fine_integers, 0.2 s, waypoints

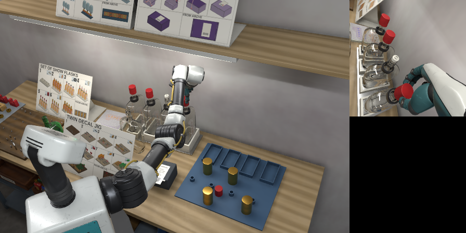R 572 -602 305, 0 0 -100, 100 0 0, 28, tips 16 25 124, 24 68 125, 6 68 125, -10 40 62, -21 39 57. Base. Camera -673 -129 1328, 72 -24 -65, -38 -92 -8
57232,-60154,30513,-22150,-22240,6,2782,1576,2521,12419,2371,6782,12511,603,6825,12500,-978,3988,6244,-2067,3894,5660,0,0,0

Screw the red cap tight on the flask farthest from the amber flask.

57225,-60231,30356,-22154,-22243,9,1293,1806,5307,11480,2158,5385,12111,588,5525,12001,-986,3997,6113,-2042,3953,5438,-46,-38,-4
